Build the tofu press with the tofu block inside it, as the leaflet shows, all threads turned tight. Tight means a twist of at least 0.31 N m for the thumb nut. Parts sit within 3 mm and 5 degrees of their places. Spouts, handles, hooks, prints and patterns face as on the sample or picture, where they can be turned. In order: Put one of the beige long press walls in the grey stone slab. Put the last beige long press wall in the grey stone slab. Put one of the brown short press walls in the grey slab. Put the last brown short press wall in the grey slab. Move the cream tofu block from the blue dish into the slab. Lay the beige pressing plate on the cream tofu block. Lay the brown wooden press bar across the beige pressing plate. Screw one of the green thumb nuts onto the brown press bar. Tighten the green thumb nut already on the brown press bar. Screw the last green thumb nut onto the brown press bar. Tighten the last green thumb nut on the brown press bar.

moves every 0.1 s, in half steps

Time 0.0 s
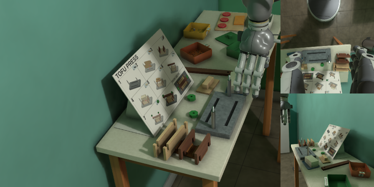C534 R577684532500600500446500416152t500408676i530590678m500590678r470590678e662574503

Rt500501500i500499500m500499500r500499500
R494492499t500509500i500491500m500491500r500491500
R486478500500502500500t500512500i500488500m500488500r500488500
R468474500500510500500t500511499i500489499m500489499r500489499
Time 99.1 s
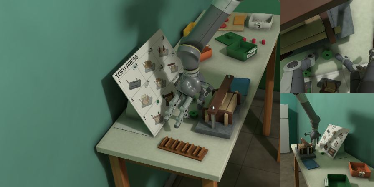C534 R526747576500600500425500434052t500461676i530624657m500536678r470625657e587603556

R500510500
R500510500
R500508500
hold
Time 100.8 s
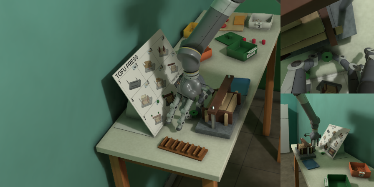C534 R526749576500600500425500434030t500471675i530615665m500524678r470614666e586604556

Ri500492505m500483494r500492505
R500496500i500492505r500492505
R500486500i500492505r500492505
R500470500i500492505r500492505
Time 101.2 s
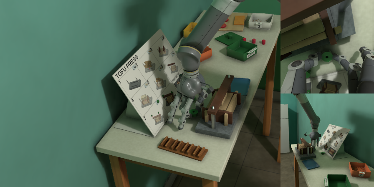C534 R526747576500600500425500434030t500471676i530605671m500525678r470604672e587603556

R503454501500492500500i500492504r500494503
R503440501500484500500i500491504
R504428502500476500500
R508420504500468500500r500497501
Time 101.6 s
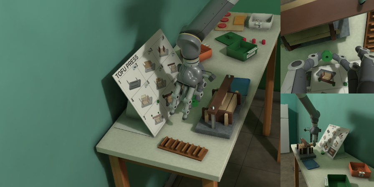C534 R527733576500600500435500424030t500472676i530596675m500525678r470599675e593596554

R513416508500464500500
R520416511499464498500i500499501r500496501
R527420515499464498500
R535426519499464498500
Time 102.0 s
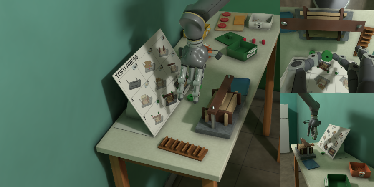C534 R532715579499600500459500409030t500472676i530595676m500525678r470594676e605588551

R549436525499464498500
R559450532500464500500
R568470538500464500500
R573486539499464498500
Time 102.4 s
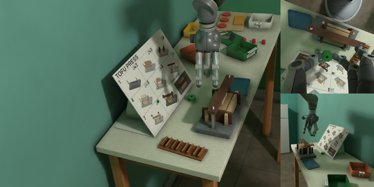C534 R544706585499600500482500402030t500472676i530594676m500525678r470594676e618581549

R576500540499464498500
R575506541499464498500
R573516539502464499500
R563524534502468499500
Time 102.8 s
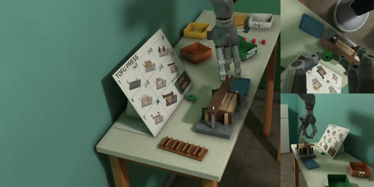C534 R562708595500600500513500401030t500472676i530594676m500525678r470594676e626579550

R542530522499482498500
R524532513499492498500
R509526506
R503514501
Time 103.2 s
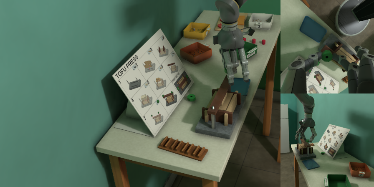C534 R566714597500600499520499402030t500472676i530594676m500525678r470594676e627580553

R502508499
R500506500
hold
hold
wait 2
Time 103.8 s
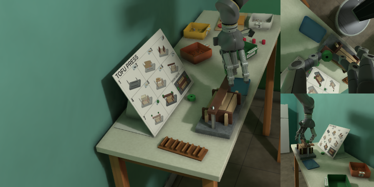C534 R567715597500600500520500402030t500472676i530594676m500525678r470594676e627581554

R499500503503502501500
R501502504
R501506502500500500500
R502508499
